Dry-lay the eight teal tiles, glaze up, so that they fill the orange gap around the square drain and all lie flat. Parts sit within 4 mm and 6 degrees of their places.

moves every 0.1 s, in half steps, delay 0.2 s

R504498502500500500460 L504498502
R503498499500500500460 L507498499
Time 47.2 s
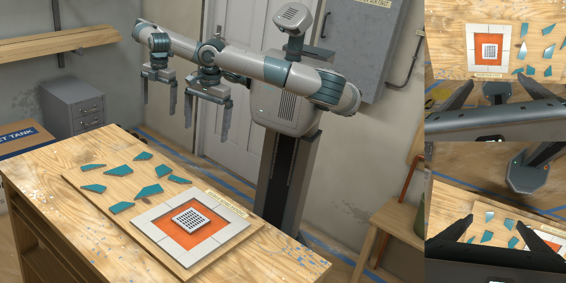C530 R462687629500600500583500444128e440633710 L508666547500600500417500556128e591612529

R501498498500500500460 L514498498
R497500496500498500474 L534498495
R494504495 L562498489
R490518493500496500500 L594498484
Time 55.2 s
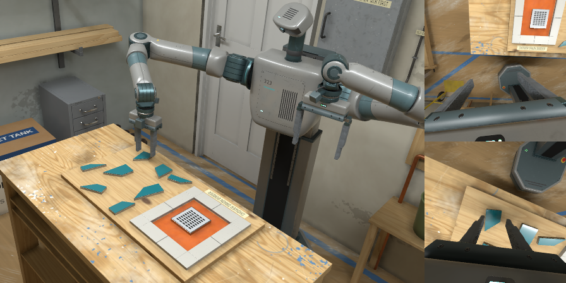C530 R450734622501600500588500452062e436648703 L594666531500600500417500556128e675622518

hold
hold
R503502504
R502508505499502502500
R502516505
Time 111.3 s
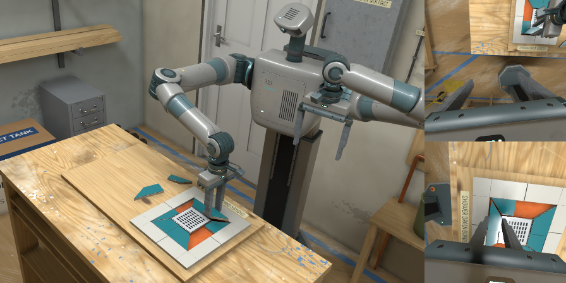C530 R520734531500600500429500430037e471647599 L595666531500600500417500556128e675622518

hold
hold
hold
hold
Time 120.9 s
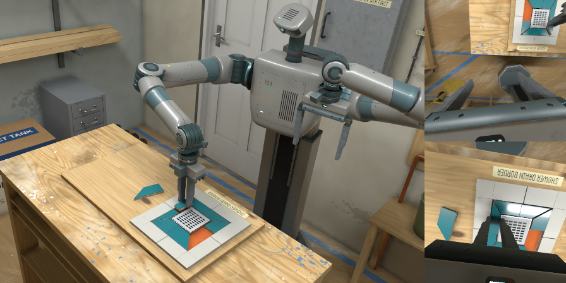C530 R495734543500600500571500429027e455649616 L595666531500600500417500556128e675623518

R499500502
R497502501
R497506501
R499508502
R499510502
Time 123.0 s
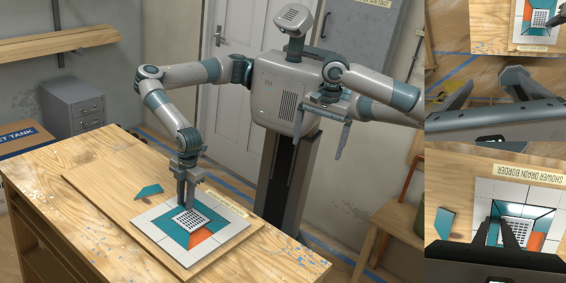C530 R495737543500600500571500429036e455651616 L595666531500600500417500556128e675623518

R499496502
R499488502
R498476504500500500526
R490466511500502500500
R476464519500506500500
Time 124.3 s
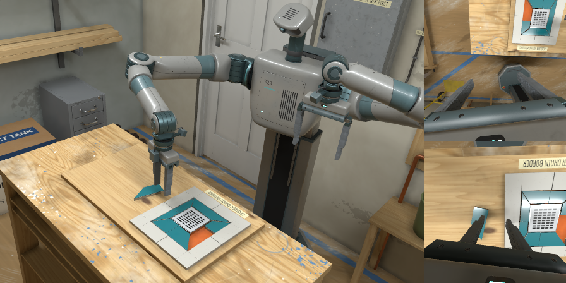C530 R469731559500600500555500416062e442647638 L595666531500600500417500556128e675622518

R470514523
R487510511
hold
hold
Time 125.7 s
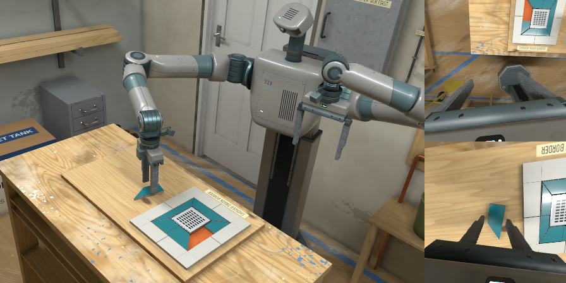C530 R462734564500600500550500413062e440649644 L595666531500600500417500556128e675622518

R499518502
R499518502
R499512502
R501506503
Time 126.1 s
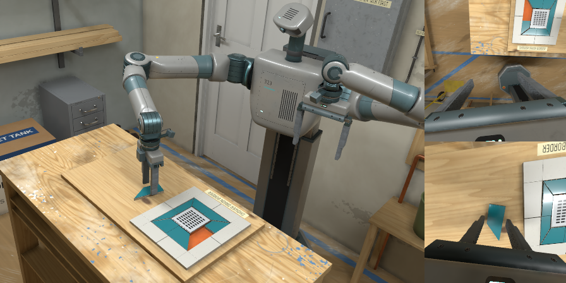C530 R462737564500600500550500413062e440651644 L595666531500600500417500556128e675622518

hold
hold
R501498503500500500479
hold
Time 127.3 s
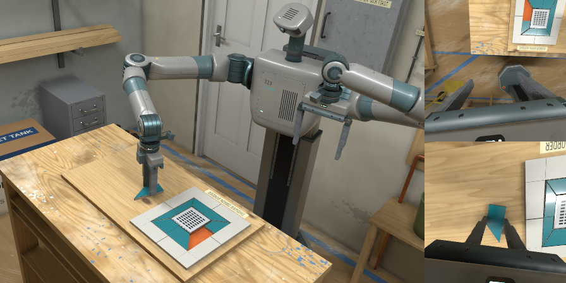C530 R462738564500600500550500413047e440651644 L595666531500600500417500556128e675622518

R504462497e505478491
R515466483500498500500e511480474
R532476465500496500500
R554486436500492500500
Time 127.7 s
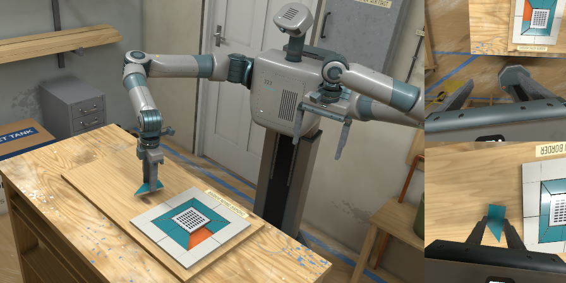C530 R462733563500600500550500413047e440648644 L595666531500600500417500556128e675622518

R573494412500488500500
R589496395500486500500
R595498387499484502500
R596498385497484501500e581506380
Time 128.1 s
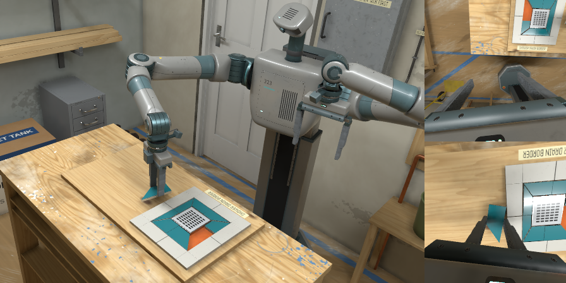C530 R473731549500600501555501417047e447647628 L595666531500600500417500556128e675622518

R596498385497484501500
R595498387498484499500
R595500387498484499500
R591506390497486501500
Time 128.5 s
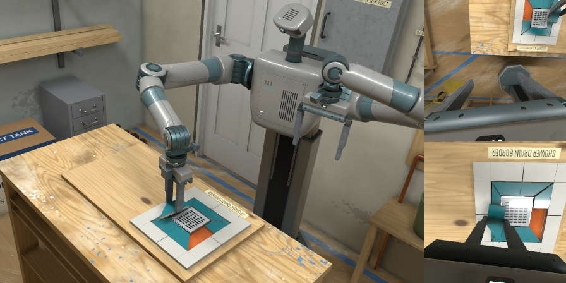C530 R490731529500600501563501422047e462649608 L595666531500600500417500556128e675623518

R585512398497486501500
R567512420497488501500
R547510444
R525506470497496501500
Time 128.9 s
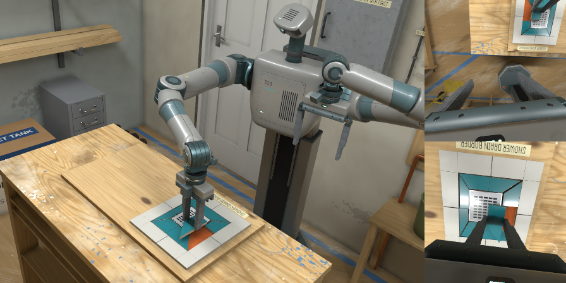C530 R505733510500600501569501428047e481653591 L595666531500600500417500556128e675623518

hold
hold
R498498504
hold
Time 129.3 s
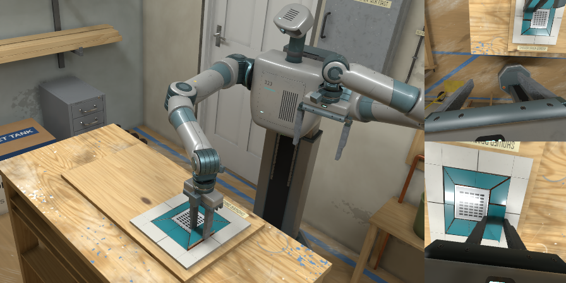C530 R508734506500600500571500429047e486654588 L595666531500600500417500556128e675622518

hold
hold
hold
R497498505
hold
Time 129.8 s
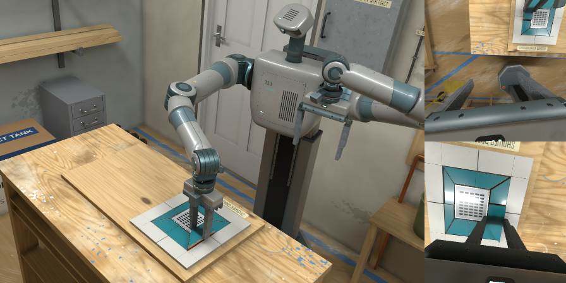C530 R508734506500600500571500429047e486654588 L595666531500600500417500556128e675623518

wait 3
R501498503
R501500503
R501504503
R499506502
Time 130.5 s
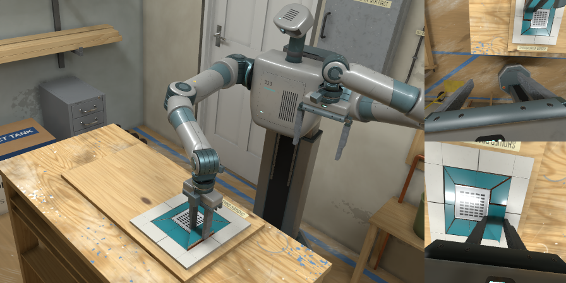C530 R508734506500600500571500429047e486655588 L595666531500600500417500556128e675623518

R499508502
R498510504
R500508504
R500506504
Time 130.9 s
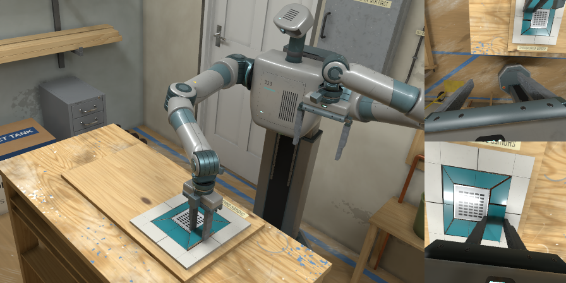C530 R508736506500600500571500429047e486656588 L595666531500600500417500556128e675623518

hold
hold
hold
R500498504500500500510
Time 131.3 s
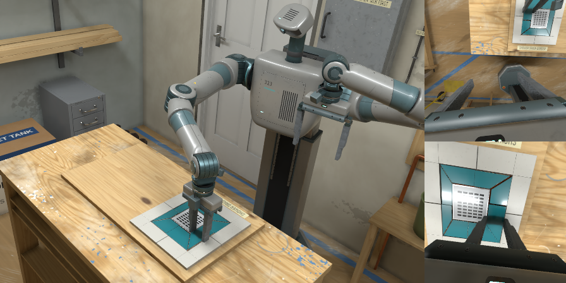C530 R508737506500600500571500429047e486656588 L595666531500600500417500556128e675623518

R500498504500500500509
hold
R499498502
R499494502
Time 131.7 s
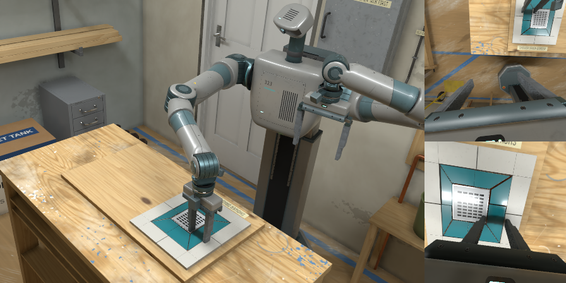C530 R508737506500600500571500429056e486656588 L595666531500600500417500556128e675623518

R499478502
R500458504500500500514
R500438504
R503428508
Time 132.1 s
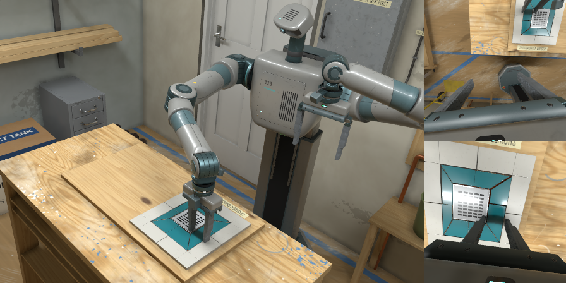C530 R508735506500600500571500429064e486655588 L595666531500600500417500556128e675623518

R505422512
R509422518
R511420522
R512422524
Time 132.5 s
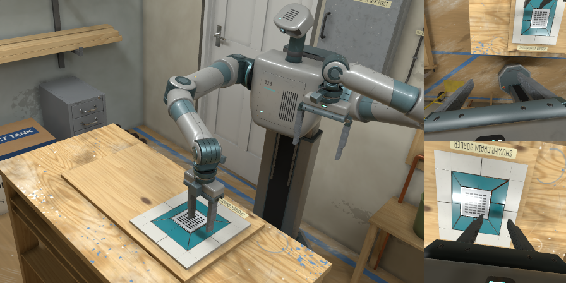C530 R509722507500600500571500429070e484647589 L595666531500600500417500556128e675623518

R513424527e494450511
R513430527
R513446527
R512466524
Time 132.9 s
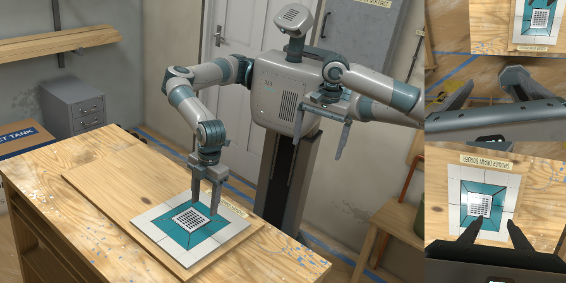C530 R511709511499600500571500429070e482638592 L595666531500600500417500556128e675622518

R509484521
R506492514
hold
hold
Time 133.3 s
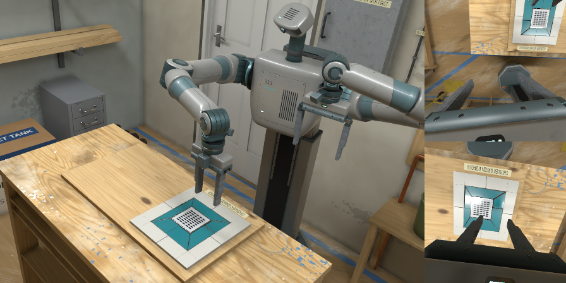C530 R513705514499600500571500429070e481635593 L595666531500600500417500556128e675622518

R502498505
hold
hold
hold
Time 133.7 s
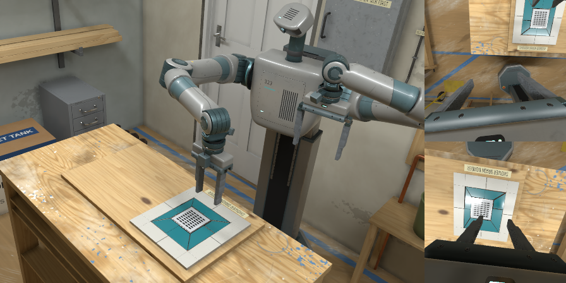C530 R513705515500600500571501429070e481635594 L595666531500600500417500556128e675622518

hold
hold
hold
hold
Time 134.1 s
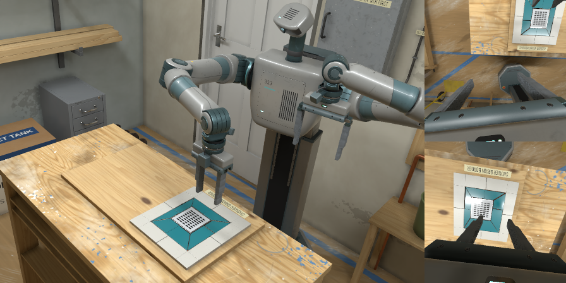C530 R513705515500600500571501429070e481635594 L595666531500600500417500556128e675622518

hold
hold
hold
hold
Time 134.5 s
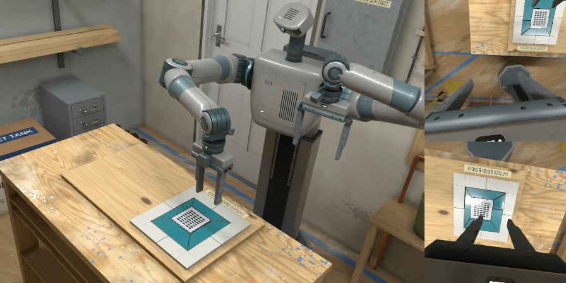C530 R513705515500600500571501429070e481635594 L595666531500600500417500556128e675622518

done
